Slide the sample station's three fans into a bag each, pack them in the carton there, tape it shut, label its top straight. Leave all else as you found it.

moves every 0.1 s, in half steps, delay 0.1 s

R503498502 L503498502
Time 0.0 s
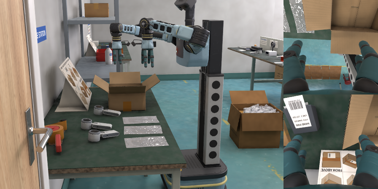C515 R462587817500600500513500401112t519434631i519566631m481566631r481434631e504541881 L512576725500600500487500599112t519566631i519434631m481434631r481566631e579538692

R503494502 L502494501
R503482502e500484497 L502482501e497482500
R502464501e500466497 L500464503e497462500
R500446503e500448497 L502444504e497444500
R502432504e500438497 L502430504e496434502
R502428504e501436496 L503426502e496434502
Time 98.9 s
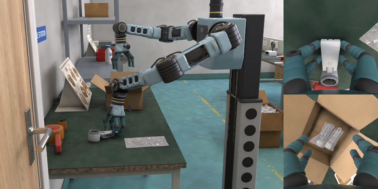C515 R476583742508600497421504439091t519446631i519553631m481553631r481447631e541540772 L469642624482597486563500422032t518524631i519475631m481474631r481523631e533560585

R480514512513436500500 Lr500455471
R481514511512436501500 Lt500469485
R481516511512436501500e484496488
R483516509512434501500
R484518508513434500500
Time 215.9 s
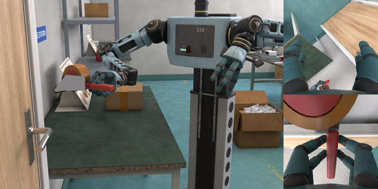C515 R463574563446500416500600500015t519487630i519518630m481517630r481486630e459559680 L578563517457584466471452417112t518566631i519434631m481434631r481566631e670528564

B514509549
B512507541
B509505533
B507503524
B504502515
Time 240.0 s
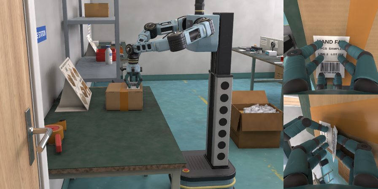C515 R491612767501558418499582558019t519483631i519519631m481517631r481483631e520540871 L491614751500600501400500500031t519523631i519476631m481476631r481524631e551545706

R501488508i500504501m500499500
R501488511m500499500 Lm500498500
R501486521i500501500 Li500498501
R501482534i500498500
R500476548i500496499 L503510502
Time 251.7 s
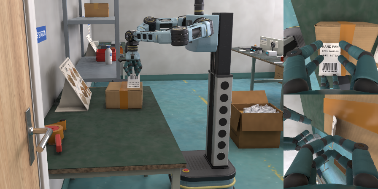C515 R492601773514562423491579561000t519498629i519511630m481506630r481496630e520530874 L491596745500600500400500501032t519524631i519476631m481476631r481524631e554538702

R501538524503500500500 L501528534
R503536522503500500500 L501532537
R502534520504500501500 L503534535
R502528517 L502532532
R503522512 L503526525
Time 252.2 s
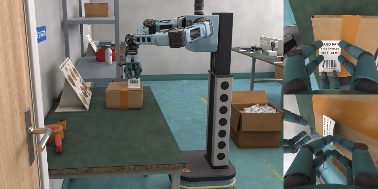C515 R492608777514563424491578562000t519498629i519511630m481507630r481496630e520534875 L491601751500600500400500501032t519524631i519476631m481476631r481524631e551541705

L502516517
R502506504
hold
hold
hold
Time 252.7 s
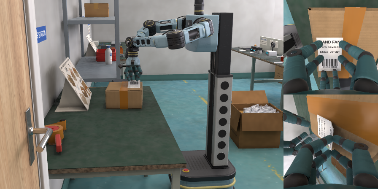C515 R492610778514564424491577563000t519498629i519511630m481507630r481496630e520535875 L491604754500600500400500501032t519524631i519476631m481476631r481524631e550542706

hold
hold
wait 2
L504514508
L504530514
L504540518
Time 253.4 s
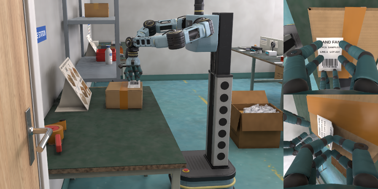C515 R492610778514564424491577563000t519498629i519511630m481507630r481496630e520535875 L491605754500600500400500501032t519524631i519476631m481476631r481524631e550543706

L504540518
L503534515
L503530510e493504509
L502524507e494504508
L502520504
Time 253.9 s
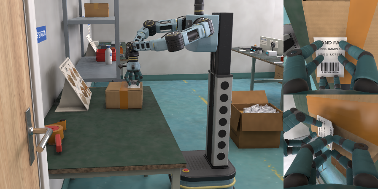C515 R492610778514564424491577563000t519498629i519511630m481507630r481496630e520535875 L491613757500600500400500501032t519524631i519476631m481476631r481524631e549545708

L503514502
Rt500503499 L502512501
Ri500493497 Lm500499500
hold
hold
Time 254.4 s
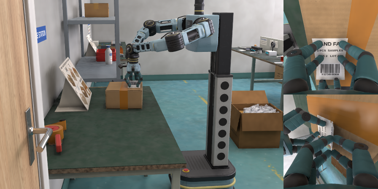C515 R492610778514564424491577563000t519499630i519511630m481507630r481496630e520535875 L491614757500600500400500501032t519524631i519476631m481476631r481524631e549545708

Rt500502499i500495498m500493497r500507497 Lt500500501
Rt500501499i500498499m500498499r500502499
Rt500499500i500501500m500501500r500499500 Lr500500501
Rt500496500i500504500m500503500r500497500 Li500501501
Rt500494500i500506500m500505500r500495500 Lm500500501
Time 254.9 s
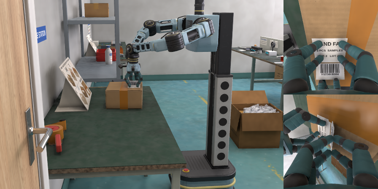C515 R492610778514564424491577563000t519498629i519512630m481509631r481494631e520535875 L491614757500600500400500501032t519523631i519475631m481476631r481524631e549545709

Rt500488501i500511501m500506500r500491500 Lt500501501
Rt500489501i500511501m500506500r500492500
Rt500492501i500510500r500494500 Lt500501500
Ri500503500
Ri500495500
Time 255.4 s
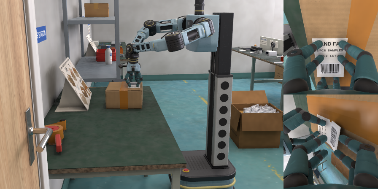C515 R492610778514564424491577563024t519485630i519525631m481516631r481485631e520535875 L491614757500600500400500501032t519524631i519476631m481476631r481524631e549545709

Ri500491500
Lt500501500
Lm500499500
Li500501500
Lt500501500
hold
Lr500500499
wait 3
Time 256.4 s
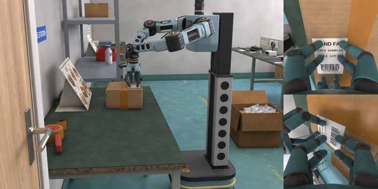C515 R492610778514564424491577563015t519485631i519516631m481516631r481484631e520535875 L491614757500600500400500501033t519525631i519476631m481476631r481524631e548545709

hold
R500500500 Lr500500501
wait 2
R500494513 L503496502t499500500
R502488527 L503484502m500498501
R499484543503502500500 L503480510t500499500
R499484553506506502500 L502478520m500500501
R494484562512510501500 L504486547m500501500
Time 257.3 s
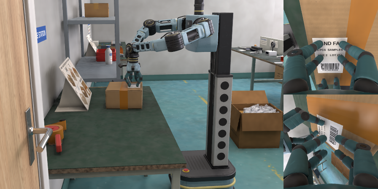C515 R491608782513564424492577564015t519485631i519516631m481516631r481484631e520532880 L491613757500600500400500501032t518524631i519477631m481475632r481524631e548544709

R487484568515514504500 L504494569i500499500
R476486578518516504500 L503500574m500501499
R469488585519516502500e509444527 L502504562
R461490591519516502500e512448530 L502510542
R458490592519516502500e512458530 L503518522
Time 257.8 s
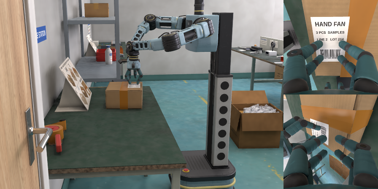C515 R487606797505572430497570572015t519485631i519516631m481516631r481484631e522522887 L491612769500600500400500501032t518524631i519476631m481476631r481524631e544546715

R468492569513512503500e510472523 L504522511
R482496542509508502500e504488511 L502520504
hold
R498500506
L502510497
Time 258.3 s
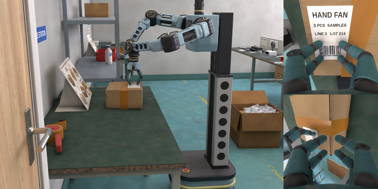C515 R482605807499576436501564576015t519485631i519516631m481516631r481484631e523518890 L491614771500600500400500501032t518524631i519476631m481476631r481524631e543547716

L502510491
L503510487r500501500
L502510478
L502510471t500501500
L503510464
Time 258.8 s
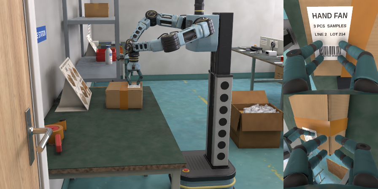C515 R482605808499577436501564577015t519485631i519516631m481516631r481484631e523518890 L491614770500600500400500501031t518524631i519476631m481476631r481524631e544547715

L502510458i500500501m500499501
L503510454
L503510451
L503510448
L503510451t501500501i500498501
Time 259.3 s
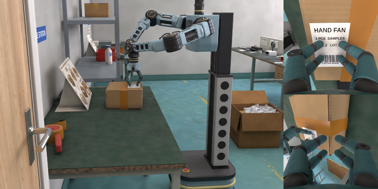C515 R482605808499577436501564577015t519485631i519516631m481516631r481484631e523518890 L491614763500600500400500501030t518524631i519478631m481477631r481524631e547546711

L502510456m500498501
Li500497501
L503510480
Li500497501
Li500497501
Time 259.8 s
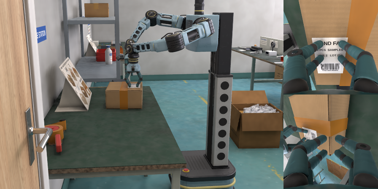C515 R482605808499577436501564577015t519485631i519516631m481516631r481484631e523518890 L491614757500600500400500501030t519523631i519477631m481476631r481524631e549546708

Lt500502500
hold
Li500496501m500498501
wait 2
R501500496
Lm500497501
Li500495501r500499500
hold
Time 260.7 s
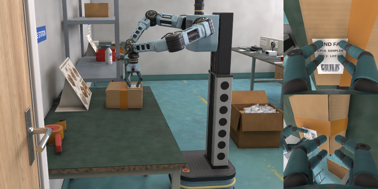C515 R482605807499577436501564577015t519485631i519516631m481516631r481484631e523518890 L491614757500600500400500501031t519524631i519477631m481476631r481524631e549546708

hold
R492530497494500501500 L502486494t499514500i500482500m500484500r500513500
R482562496490500500500 L502462494t499525500i500471499m500473499r500524500
R475584496486500499500 L502440494t500523499i500472498m500472498r500522499e499472492
R476588499484500500500 L502428494t500509499i500491499m500489499r500511499
R478580498483500502500 L503426487t500498500i500502500m500501500r500502500
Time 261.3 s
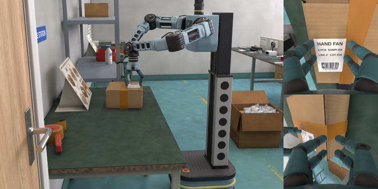C515 R479616806501573431501569573015t519485631i519516631m481516631r481484631e522531890 L491607755500600500400500501081t518548631i519450630m481451630r481545631e550543707

R484570498483502502500 L503428477i500506501
R487556494483502502500 L502430458m500505500r500498500
R491546493486502502500 L502432443i500503500r500499500
R496534486489502501500 L501432424
R501524480 L501434412
